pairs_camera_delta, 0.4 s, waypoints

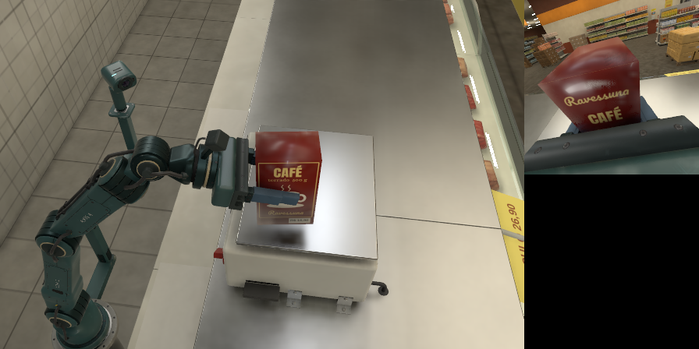R 44 11 725, 97 16 20, 1 76 -65, 60. Camera 857, 0 -66 -75

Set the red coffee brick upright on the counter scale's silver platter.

position x=+45 y=-46 z=+70 rotation rx=+0.0 ry=-0.1 rz=-0.6 grip=-10
